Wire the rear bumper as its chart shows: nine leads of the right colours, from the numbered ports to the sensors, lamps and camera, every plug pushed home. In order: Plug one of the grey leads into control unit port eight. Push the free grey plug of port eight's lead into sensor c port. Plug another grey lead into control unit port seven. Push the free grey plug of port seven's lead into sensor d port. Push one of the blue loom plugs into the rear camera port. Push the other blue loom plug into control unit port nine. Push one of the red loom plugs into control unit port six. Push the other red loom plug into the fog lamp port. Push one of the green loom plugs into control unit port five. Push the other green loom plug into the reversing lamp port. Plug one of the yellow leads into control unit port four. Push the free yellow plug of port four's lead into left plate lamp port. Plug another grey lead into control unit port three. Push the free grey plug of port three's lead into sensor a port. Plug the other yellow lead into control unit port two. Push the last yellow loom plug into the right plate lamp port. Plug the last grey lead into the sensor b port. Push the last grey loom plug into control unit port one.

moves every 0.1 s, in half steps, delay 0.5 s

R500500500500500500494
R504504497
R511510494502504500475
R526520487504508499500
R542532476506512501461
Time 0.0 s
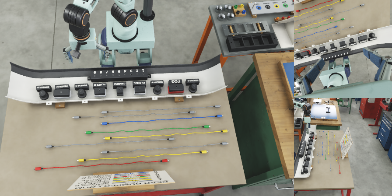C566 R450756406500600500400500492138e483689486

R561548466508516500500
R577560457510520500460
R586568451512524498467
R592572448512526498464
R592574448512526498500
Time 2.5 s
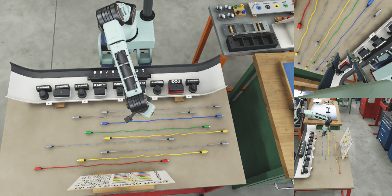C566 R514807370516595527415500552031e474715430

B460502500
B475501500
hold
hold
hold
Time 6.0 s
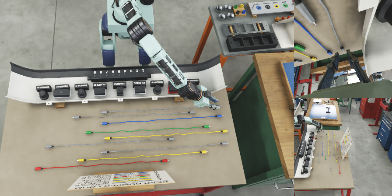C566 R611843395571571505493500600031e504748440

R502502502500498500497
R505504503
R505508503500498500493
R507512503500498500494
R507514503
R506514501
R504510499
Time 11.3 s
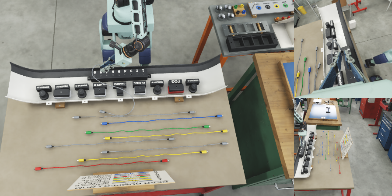C566 R456817433430571495493500600014e495697487

hold
hold
hold
hold
hold
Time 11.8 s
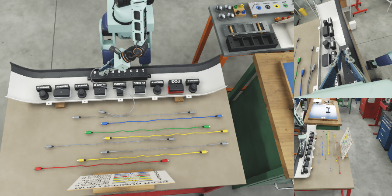C566 R455825433430571495493500600014e498700480

R502500498
hold
hold
hold
hold
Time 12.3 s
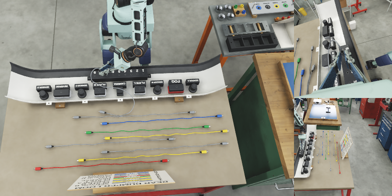C566 R455825433430571495493500600014e497700480

R500504500
R500508500
R500510500
R502510500
R500510500
R500510498
R500510500
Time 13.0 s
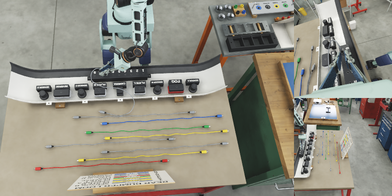C566 R456825433430571495493500600014e498700480

R500510500
R500512500
R500514500
R500516500
R500518500e495508487
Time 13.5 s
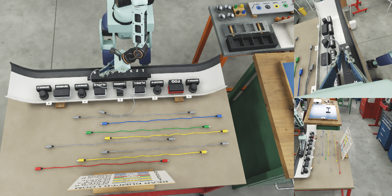C566 R456828432430571495493500600014e499702478

R500522500
R500522500
hold
hold
hold
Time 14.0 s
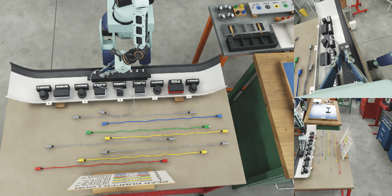C566 R456829432428569495493500600014e500703475

R500506500
R500500500
R500498500
R500498500500500498510
R500498500500500500508
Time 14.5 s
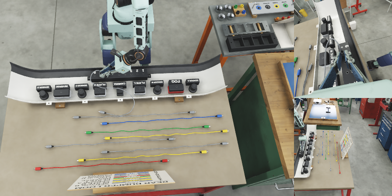C566 R456830432428569495493500600014e500704474

hold
hold
hold
hold
R508494498
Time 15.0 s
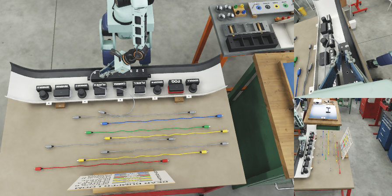C566 R456830433430571495493500600024e499703476

R516484501
R529468503500498500500
R539454503502494498500
R533440500502478489500
R522434490504462479500
R509444462507454474500
R506466424509452474504
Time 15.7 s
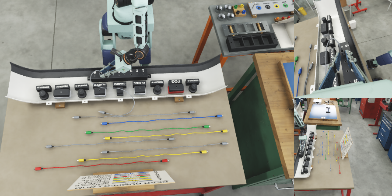C566 R457829432430571495493500600022e499702477

R505482391512452477500
R505492377512456479506
R505500379513456481500
R505502381515452481500
R503504402519448480500
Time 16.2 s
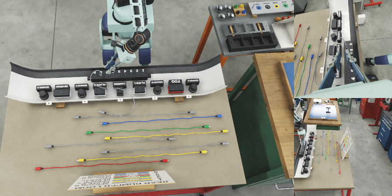C566 R465813427446582479464499593022e488692499

R501504422521446482500
R500504447523446483500
R502502459526444485503
R502502469526444487500
R500504480527446491500
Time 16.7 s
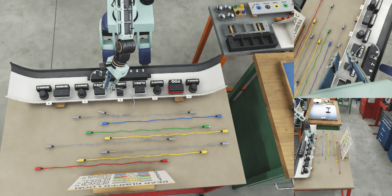C566 R466811398471592474431499573028e484696487

R499502486527446495500
R498502490528446499500
R497502496529448503500
R500502500529448504500
R498502500528446507500
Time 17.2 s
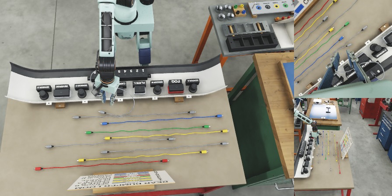C566 R467811383496599489404500529031e469706471

R496502503529446511500
R497502505527446513500
R496502503525446515500
R496500503522448518500
R496500501521446522500
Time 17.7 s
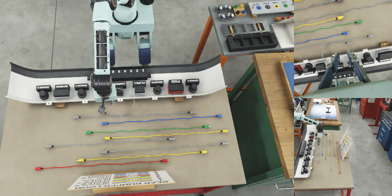C566 R466811381495598518403500474031e467724452

R496502501519446525500e535508493
R496510501517448525500
R496538501515448526500
R498570500511450524500
R496594501508462519500
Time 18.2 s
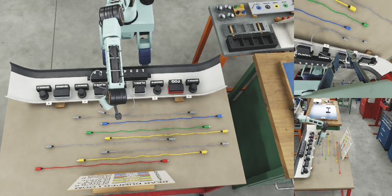C566 R465812382472591532426500433031e475733445

R494604501505474513500
R488592502502486508500
R487574505
R484548503
R490528502
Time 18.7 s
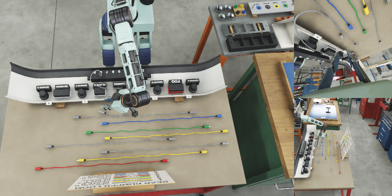C566 R464822382436574520470500405031e485735443

R496512501
hold
hold
hold
R500500500500498500500
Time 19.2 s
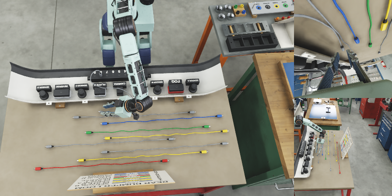C566 R461841382431570516478500402031e487743439

hold
hold
R498502500500500500495
R498504498500500500491
R494510499
R494514501
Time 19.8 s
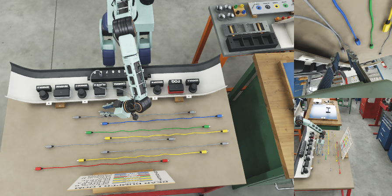C566 R460843382431571515479500402031e486743439

R494514501
R498510500
hold
hold
R500500500500498500478
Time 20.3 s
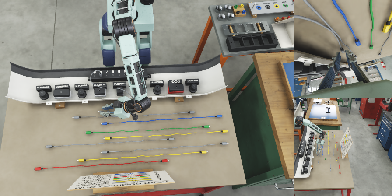C566 R460845382431571515479500402022e486744439

hold
hold
hold
hold
hold
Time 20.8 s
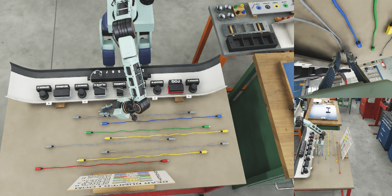C566 R459846382431571515479500402022e486745439

hold
hold
R502490500
R506478499
R514458497
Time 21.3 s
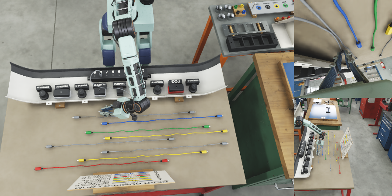C566 R459846382431571514480500402014e486744439

R519440494500502498500
R519416494499502494500e490456522
R514400497497500486500
R495392507495500474500
R478398514492500461500
R456430527490500449500
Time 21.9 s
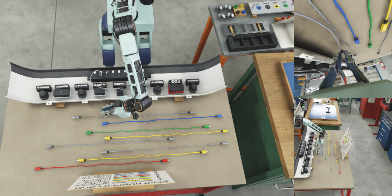C566 R462838382431571514479500402014e487740441

R438466538489500441500
R431490544490500439500
R429498544488500439500
R431500544488500439500
R433500542488500439500
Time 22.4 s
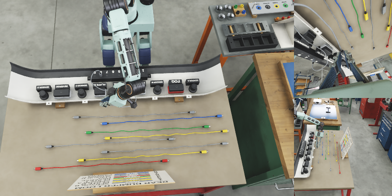C566 R461814384450586510480500402014e478722452

R435500541488500439500
R439502540490500437500
R442500538488500439500e383566547
R442502536489500441500
R448516535490500447500
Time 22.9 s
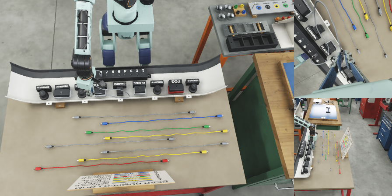C566 R443811396503600499481500402014e450709475

R457534529491500455500
R475552519497500472500
R493558505500500490500
R502548500
R502532502
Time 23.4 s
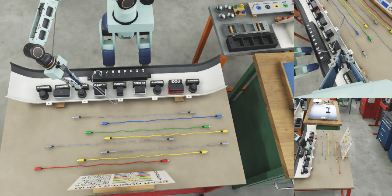C566 R426811406556582489481500402014e420722489

R500516502
hold
hold
hold
hold
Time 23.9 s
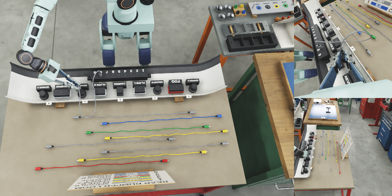C566 R422823409570570487481501402014e408739491

hold
hold
R502500500
R504504497
R503506495
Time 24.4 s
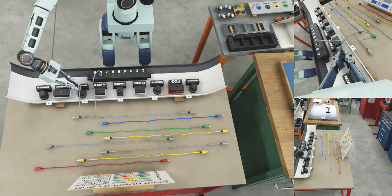C566 R422824409569571487481501402014e408740491

R501510496
R500510498
R500510500
R500510500
R500512500
R500512500
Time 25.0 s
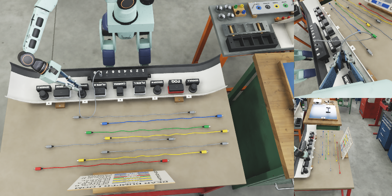C566 R423825408570571487481501402014e408740490

R498512500
R498516500
R500520500
R500522500500500502500
R500524500
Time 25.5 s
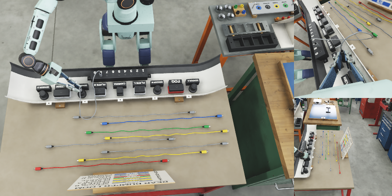C566 R423828408570570487481501402014e407742489

R500526500
R500526500
hold
hold
R500508500
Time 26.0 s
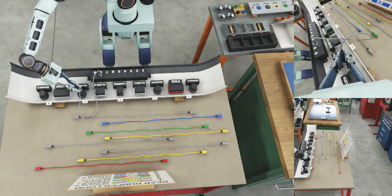C566 R422829408571569486481500402014e406744489

R500500500
R500498500
R500498500500500502510
R500498500500500500508
hold
hold
